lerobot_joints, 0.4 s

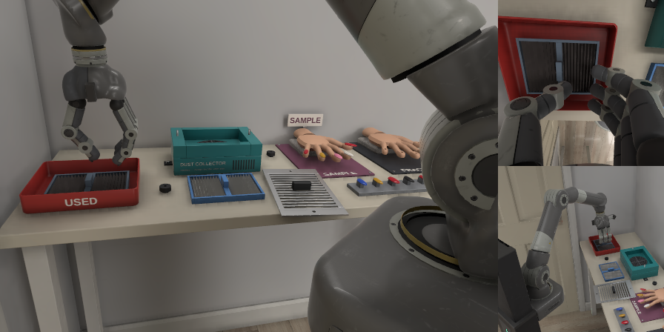R joints -18 38 -10 81 -18 71 113, 690 95 97, 4 -8 -100, -55 -83 5, 27, tips 0 -26 176, 30 23 178, 0 24 178, -30 23 178. Torso joints 634. Base. Camera 31 415 347, 60 -71 -37, -75 -66 6
{"j1.pos": -17.6, "j2.pos": 37.5, "j3.pos": -10.3, "j4.pos": 81.1, "j5.pos": -18.0, "j6.pos": 71.1, "j7.pos": 112.5, "grip.pos": 18, "thumb_x.pos": 0.0, "thumb_y.pos": -26.0, "thumb_z.pos": 175.6, "index_x.pos": 30.3, "index_y.pos": 23.1, "index_z.pos": 178.1, "middle_x.pos": 0.0, "middle_y.pos": 24.3, "middle_z.pos": 177.8, "ring_x.pos": -30.3, "ring_y.pos": 23.3, "ring_z.pos": 177.7, "t1.pos": 634.2, "forward.pos": 0.0, "left.pos": 0.0, "turn_left.pos": 0.0}

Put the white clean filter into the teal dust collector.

{"j1.pos": -18.9, "j2.pos": 23.0, "j3.pos": -13.9, "j4.pos": 103.4, "j5.pos": -17.8, "j6.pos": 54.9, "j7.pos": 118.1, "grip.pos": 18, "thumb_x.pos": 0.0, "thumb_y.pos": -25.8, "thumb_z.pos": 175.5, "index_x.pos": 30.3, "index_y.pos": 23.1, "index_z.pos": 177.8, "middle_x.pos": 0.0, "middle_y.pos": 24.3, "middle_z.pos": 177.7, "ring_x.pos": -30.3, "ring_y.pos": 22.9, "ring_z.pos": 177.8, "t1.pos": 634.1, "forward.pos": 0.0, "left.pos": 0.0, "turn_left.pos": 0.0}
